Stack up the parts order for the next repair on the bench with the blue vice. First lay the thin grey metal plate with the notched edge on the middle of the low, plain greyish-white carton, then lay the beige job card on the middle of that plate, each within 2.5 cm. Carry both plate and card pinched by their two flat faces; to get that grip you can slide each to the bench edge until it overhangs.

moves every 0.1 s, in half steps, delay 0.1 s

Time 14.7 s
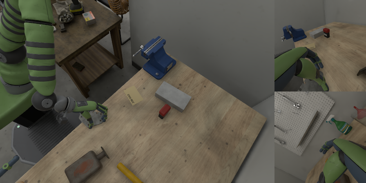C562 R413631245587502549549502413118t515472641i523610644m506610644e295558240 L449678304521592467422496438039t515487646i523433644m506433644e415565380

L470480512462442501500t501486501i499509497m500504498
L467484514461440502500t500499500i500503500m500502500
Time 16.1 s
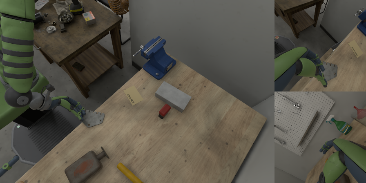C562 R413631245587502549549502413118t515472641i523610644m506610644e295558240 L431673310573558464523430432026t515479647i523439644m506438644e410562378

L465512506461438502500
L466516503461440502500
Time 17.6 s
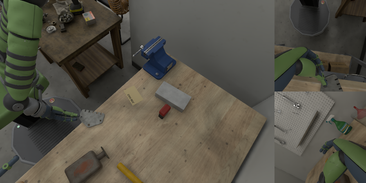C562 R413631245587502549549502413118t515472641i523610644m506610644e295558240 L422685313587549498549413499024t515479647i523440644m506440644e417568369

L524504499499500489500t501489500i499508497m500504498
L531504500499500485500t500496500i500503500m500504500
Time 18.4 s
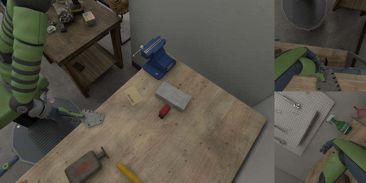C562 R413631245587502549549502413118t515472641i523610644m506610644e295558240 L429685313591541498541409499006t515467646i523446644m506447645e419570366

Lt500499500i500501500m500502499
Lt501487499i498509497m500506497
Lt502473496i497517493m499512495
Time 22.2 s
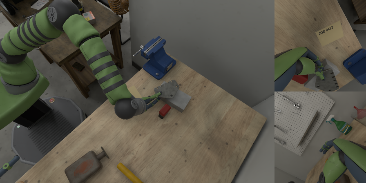C562 R413631245587502549549502413118t515472641i523610644m506610644e295558240 L525669333575523562518403514000t515463646i523448644m506448645e437593366

hold
hold
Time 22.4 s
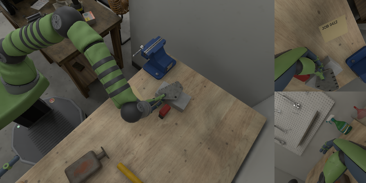C562 R413631245587502549549502413118t515472641i523610644m506610644e295558240 L528669332575523562518403514000t515463646i523448644m506448645e437594365

L497496499
hold
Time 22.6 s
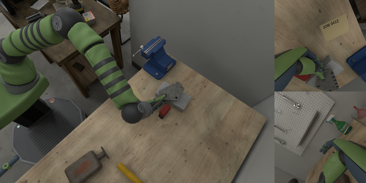C562 R413631245587502549549502413118t515472641i523610644m506610644e295558240 L528669332575522562518403514000t515463646i523448644m506448645e437594365

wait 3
L497494499
hold
hold
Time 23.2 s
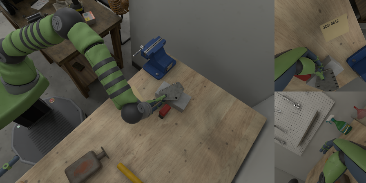C562 R413631245587502549549502413118t515472641i523610644m506610644e295558240 L528669332575522562518403514000t515463646i523448644m506448645e437594365

L496500497496500502500
L494508496494500505500
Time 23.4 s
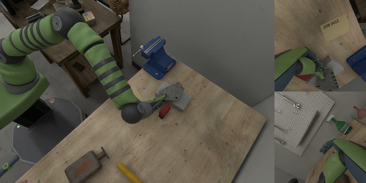C562 R413631245587502549549502413118t515472641i523610644m506610644e295558240 L528669331575524562518403515000t515463646i523448644m506448645e437594365

L494516496491500509500
L495522498492500511500
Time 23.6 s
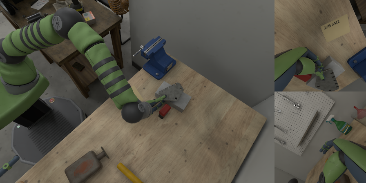C562 R413631245587502549549502413118t515472641i523610644m506610644e295558240 L528671331575526561520404517000t515463646i523448644m506448645e438595366

L497518499492500511500
L497514499492500511500t505474496i498515493m499512494
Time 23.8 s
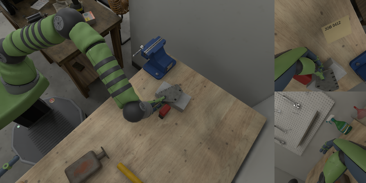C562 R413631245587502549549502413118t515472641i523610644m506610644e295558240 L527673331573531561524405519000t515463646i523448644m506448645e438596366

L498506501493500508500t502491499i499505498m500504498
L498500501493500508500t500501500i500499500m500499500
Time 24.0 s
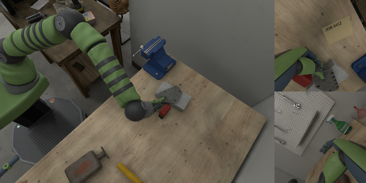C562 R413631245587502549549502413118t515472641i523610644m506610644e295558240 L527674331572534560527406522001t515464646i523448644m506448645e439596367

L498496501493500508500t499501500i499499500
L498494501493500508500t499502501i500499500m500498500
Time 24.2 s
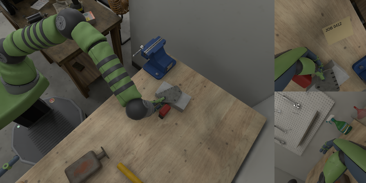C562 R413631245587502549549502413118t515472641i523610644m506610644e295558240 L527675331571538559529408524005t515465646i523445644m506446645e439597368

L498496501495500507500t500502500i499499499m500498499
L498496501t500507500i500495499m500495499
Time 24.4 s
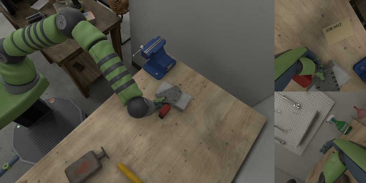C562 R413631245587502549549502413118t515472641i523610644m506610644e295558240 L528675331571540558531409526008t514467646i523444644m506444645e439597368

Lt500509500i500493499m500494498
Li500494500m500496499
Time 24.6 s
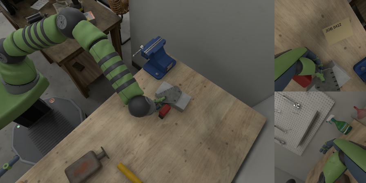C562 R413631245587502549549502413118t515472641i523610644m506610644e295558240 L528674331570541558532409526015t515470646i523441643m506441644e439597369

Li500498500m500500499
L496498500i500503500m500503500
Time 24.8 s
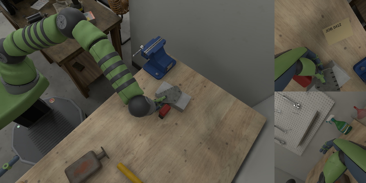C562 R413631245587502549549502413118t515472641i523610644m506610644e295558240 L528674331570541558532409526020t514474646i523438644m506440643e439597369

L492498497i500505500
L485496492
L475490486
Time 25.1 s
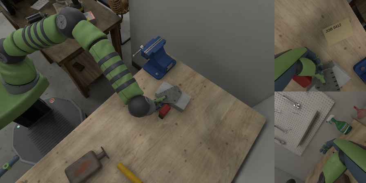C562 R413631245587502549549502413118t515472641i523610644m506610644e295558240 L527675331570541558532409526017t514474646i523441644m506442643e439596368

L463482485t500504500i500498500m500498500
L446470495503502501500t500510500i500492500m500492500
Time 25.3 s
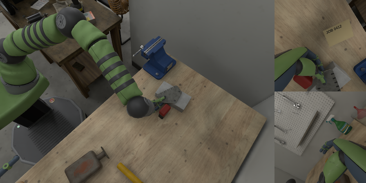C562 R413631245587502549549502413118t515472641i523610644m506610644e295558240 L525674329570541558532409526017t514474646i523442644m506441644e438595368

L436460511504508503500t500515500i500485500m500486500e478454528
L435464523510518511500t500518499i500483500m500484500
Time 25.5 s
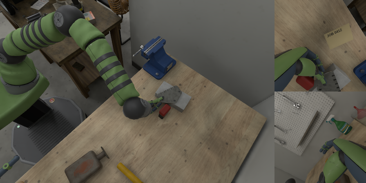C562 R413631245587502549549502413118t515472641i523610644m506610644e295558240 L519671329571540557532409524034t514483647i523434644m506434644e436591370

L447474528517530516500t501514499i500488500m500488500
L460488524523542524500
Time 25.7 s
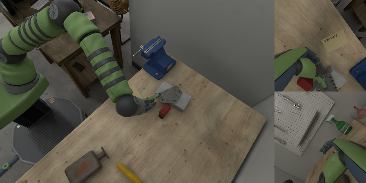C562 R413631245587502549549502413118t515472641i523610644m506610644e295558240 L515668331574541553538409518055t515493646i523424644m506424644e434587374

L472496520527550527500
L478500518528554531500
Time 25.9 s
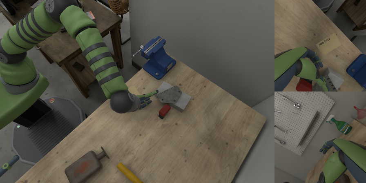C562 R413631245587502549549502413118t515472641i523610644m506610644e295558240 L513668332577543548544411509059t515496646i523422644m506422644e433585376

L481500516530554530500
L480500514530554530500
